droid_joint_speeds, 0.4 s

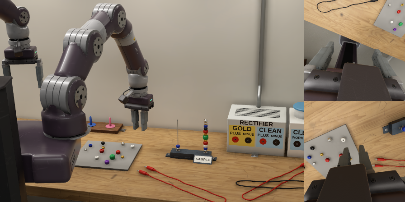R joints 24 46 14 86 0 34 0, 472 -372 104, 0 0 -100, -41 -91 0, 23. L joints -34 10 8 109 0 54 34, 350 -4 316, 0 0 -100, 0 -100 0, 94. Torso joints 813. Base. Camera -1230 -461 823, 94 2 -34, 1 -100 -3

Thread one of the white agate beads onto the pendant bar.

[-0.17, 0.27, 0.07, -0.15, -0.01, -0.20, 0.01, 0.75, 0.00, 0.00, 0.00, 0.00, 0.00, 0.00, 0.01, 0.00, 0.000, 0.000, 0.000, 0.000]
